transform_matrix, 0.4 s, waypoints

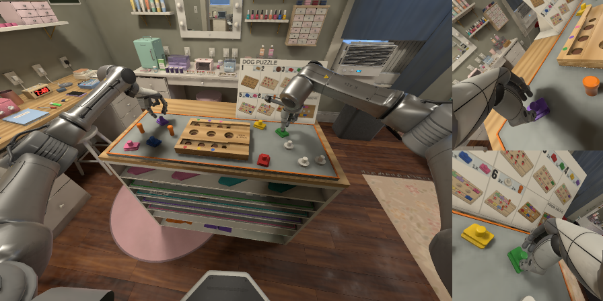R 727 -238 918, 3 -1 -100, 87 -50 4, 26, tips 15 30 134, 26 71 136, 7 72 136, -11 44 71. L 795 371 927, 3 -2 -100, -79 61 -4, 31, tips 15 -27 134, 26 -74 135, 6 -74 135, -11 -43 72. Camera 138 4 1327, 71 3 -70, 5 -100 0
right matrix: 0.500 0.865 0.032 0.727 0.866 -0.500 -0.014 -0.238 0.004 0.035 -0.999 0.918; gripper: 0.026; thumb: 0.015 0.030 0.134; index: 0.026 0.071 0.136; middle: 0.007 0.072 0.136; ring: -0.011 0.044 0.071
left matrix: -0.609 -0.792 0.029 0.795 -0.793 0.609 -0.022 0.371 -0.001 -0.036 -0.999 0.927; gripper: 0.031; thumb: 0.015 -0.027 0.134; index: 0.026 -0.074 0.135; middle: 0.006 -0.074 0.135; ring: -0.011 -0.043 0.072

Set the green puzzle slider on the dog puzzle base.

right matrix: 0.500 0.865 0.040 0.728 0.866 -0.500 -0.023 -0.238 0.000 0.046 -0.999 0.906; gripper: 0.000; thumb: 0.017 0.038 0.134; index: 0.026 0.062 0.136; middle: 0.007 0.062 0.136; ring: -0.011 0.044 0.070
left matrix: -0.609 -0.793 0.029 0.795 -0.793 0.609 -0.022 0.371 0.000 -0.037 -0.999 0.927; index: 0.025 -0.074 0.136; middle: 0.007 -0.075 0.135
